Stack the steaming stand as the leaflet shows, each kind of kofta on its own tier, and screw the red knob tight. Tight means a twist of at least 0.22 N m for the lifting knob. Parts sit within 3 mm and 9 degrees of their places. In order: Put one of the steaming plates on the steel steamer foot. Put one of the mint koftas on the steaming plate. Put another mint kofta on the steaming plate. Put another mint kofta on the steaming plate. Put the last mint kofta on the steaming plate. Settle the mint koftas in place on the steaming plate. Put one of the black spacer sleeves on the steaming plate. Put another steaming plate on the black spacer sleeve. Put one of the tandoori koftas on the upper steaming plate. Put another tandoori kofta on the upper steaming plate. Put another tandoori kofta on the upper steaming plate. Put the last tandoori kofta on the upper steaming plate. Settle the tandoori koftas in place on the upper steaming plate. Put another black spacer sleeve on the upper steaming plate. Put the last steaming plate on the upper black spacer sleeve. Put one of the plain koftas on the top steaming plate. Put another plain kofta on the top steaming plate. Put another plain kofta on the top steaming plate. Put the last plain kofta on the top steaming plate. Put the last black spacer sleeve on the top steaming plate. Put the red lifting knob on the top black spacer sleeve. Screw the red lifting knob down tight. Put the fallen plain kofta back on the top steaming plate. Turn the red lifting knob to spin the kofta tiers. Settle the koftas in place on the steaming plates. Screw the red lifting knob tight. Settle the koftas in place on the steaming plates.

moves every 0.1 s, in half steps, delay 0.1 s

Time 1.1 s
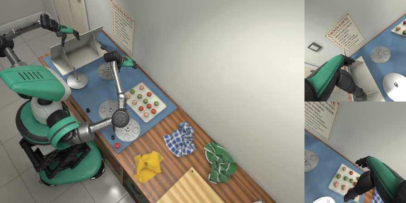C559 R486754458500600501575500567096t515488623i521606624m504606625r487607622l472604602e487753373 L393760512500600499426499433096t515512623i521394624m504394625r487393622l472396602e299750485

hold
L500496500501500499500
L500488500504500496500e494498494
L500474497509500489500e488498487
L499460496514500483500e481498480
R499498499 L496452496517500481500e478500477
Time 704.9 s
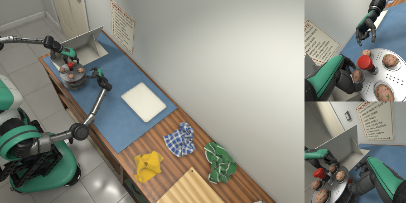C559 R424798479416547527531500595030t515516624i515578626m506543574r490540566l479539559e425800368 L391799498499600500403500476032t515486624i515421626m506457574r490460566l479461559e283752487

hold
hold
hold
hold
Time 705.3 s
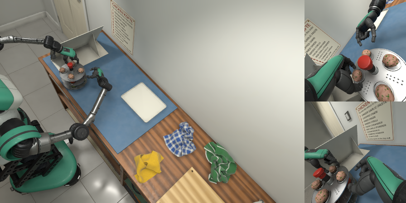C559 R424798479416547527531500595030t515516624i515578626m506543574r490540566l479539559e425800368 L391799498499600500403500476032t515486624i515421626m506457574r490460566l479461559e283752487

hold
hold
hold
hold
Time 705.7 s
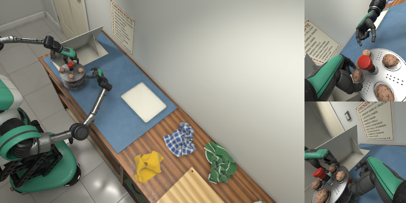C559 R424798479416547527531500595030t515516624i515578626m506543574r490540566l479539559e425800368 L391799498499600500403500476032t514486624i515421626m506457574r490460566l479461559e283752487

hold
hold
hold
hold
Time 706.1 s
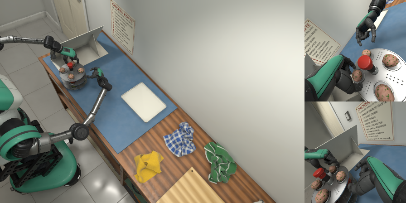C559 R424798479416547527531500595030t515516624i515578626m506543574r490540566l479539559e425800368 L391799498499600500403500476032t515486624i515421626m506457574r490460566l479461559e283752487

hold
hold
hold
hold
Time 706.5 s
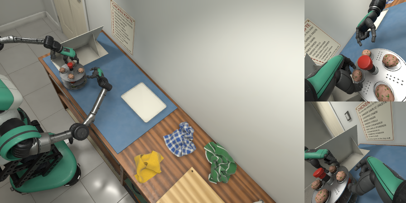C559 R424798479416547527531500595030t515516624i515578626m506543574r490540566l479539559e425800368 L391799498499600500403500476032t515486624i515421626m506457574r490460566l479461559e283752487

hold
hold
hold
hold
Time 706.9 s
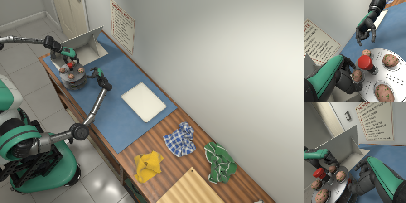C559 R424798479416547527531500595030t515516624i515578626m506543574r490540566l479539559e425800368 L391799498499600500403500476032t515486624i515421626m506457574r490460566l479461559e283752487

hold
hold
hold
hold
